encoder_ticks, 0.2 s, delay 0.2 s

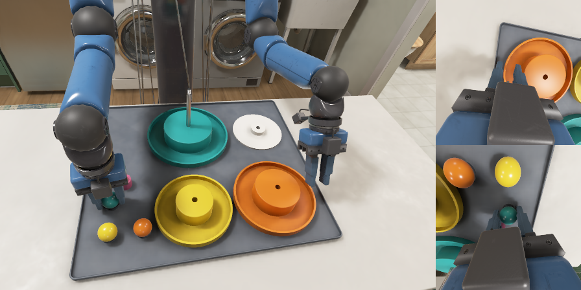R joints -2 31 63 0 -94 -8, 617 -193 29, -1 0 -100, 17 -98 0, 36. L joints 9 17 87 5 -75 -9, 646 287 71, 50 0 -87, 0 -100 0, 26. Torso joints 694. Base. Camera 955 -63 567, -65 19 -73, 18 98 10
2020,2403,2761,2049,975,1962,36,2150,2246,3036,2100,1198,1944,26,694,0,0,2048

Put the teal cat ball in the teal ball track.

2013,2335,2977,2052,844,1922,0,2150,2245,3038,2100,1197,1944,26,694,0,0,2048
